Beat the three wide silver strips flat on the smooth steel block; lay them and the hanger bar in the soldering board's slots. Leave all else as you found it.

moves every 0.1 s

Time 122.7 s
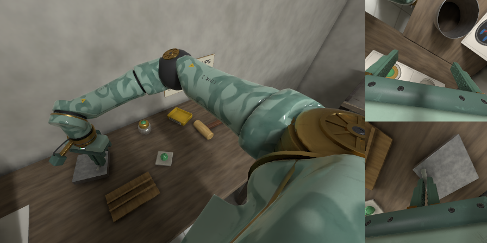C544 R430622325500600500401500515006e499542341 L395585195500600500438500421110e414507129 E450544

R557484517500524500500
R560484517500525500500
R561484517499525499500
R561485517499525499500
R561487517500525499500
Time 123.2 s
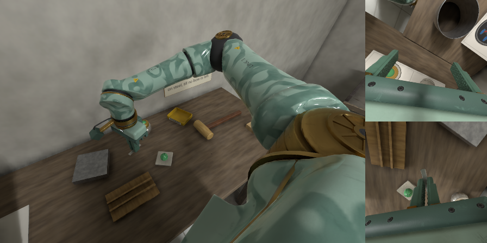C544 R459614334500600500416500555006e530537352 L395585195500600500438500421110e414507129 E450544

R561490517500525499500
R561492517500526499500
R562494518500526499500
R562495518500526499500
R562496518499526499500
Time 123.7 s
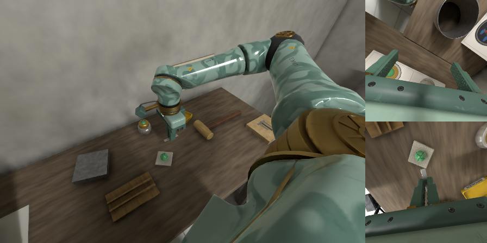C544 R493609343500600500453500588006e564537349 L395585195500600500438500421110e414507129 E450544

R562498518500526499500
R563499518500526499500
R563502518500526499500
R562504518500526500500e549511459
R562506518500526499500e543512457
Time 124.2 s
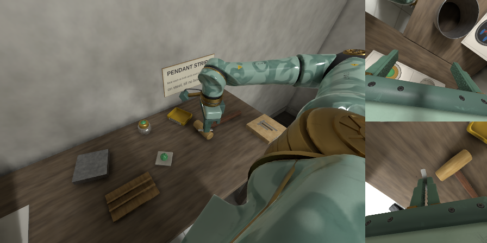C544 R522609351500600500492500600006e594542331 L395585195500600500438500421110e414507129 E450544

R562507518500526499500e535512459
R562508518500526499500e529510462
R562510518500525499500
R562512518500525499500
R561513518500525499500e514505474
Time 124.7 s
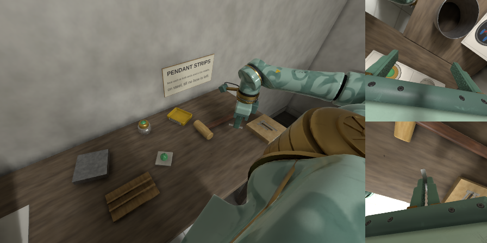C544 R556614361500600499541501591006e608547312 L395585195500600500438500421110e414507129 E450544

R561515518500526500500e510508478
R560517518500525500500e507509483
R559518517500524499500e505508488
R556517516501523499500e503507492
R546513513501519499500e500507495
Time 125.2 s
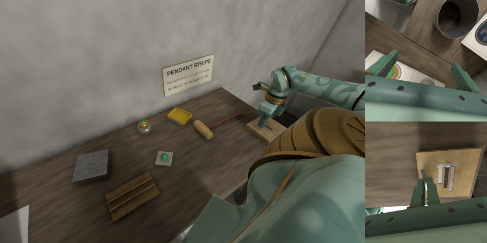C544 R586622370499600499576501565006e612551304 L395584195500600500438500421110e414507129 E450544

R533509509500513499500
R517504505500507499500
R506501502
hold
hold
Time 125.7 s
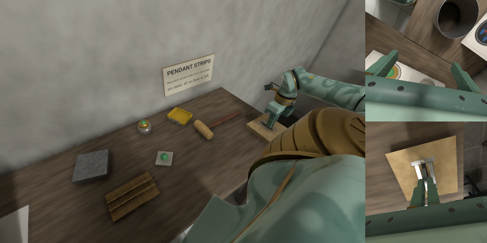C544 R595624372500600500584500555006e611552303 L395584195500600500438500421110e414507129 E450544

R500503503
R499505505
R499507504
R499506502
R500505500
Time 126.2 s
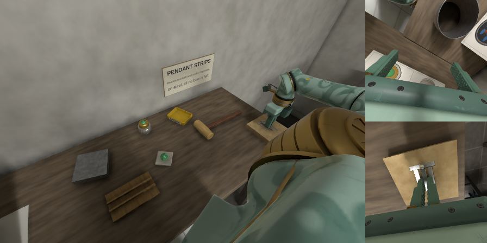C544 R595627374500600500584500555006e611553305 L395584195500600500438500421110e414507129 E450544

R500503500
hold
hold
R500501500500501500510
R500501500500501500505
hold
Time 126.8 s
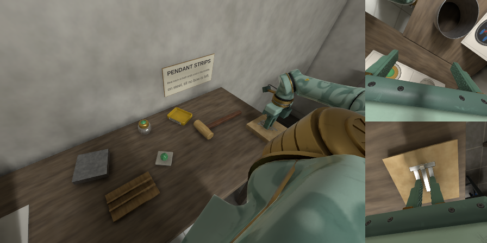C544 R594627374501600500584500554013e610553306 L395584195500600500438500421110e414507129 E450544

hold
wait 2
R501500500
R502500501
R502500501
hold
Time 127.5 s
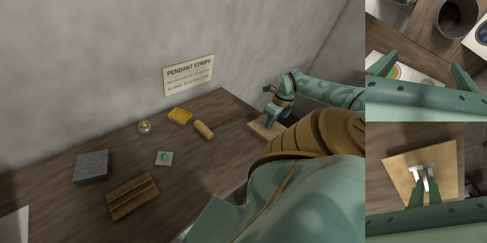C544 R595627374500600500584500554011e610553306 L395584195500600500438500421110e414507129 E450544

R500500499
R498500498
R497500497
hold
R500500500
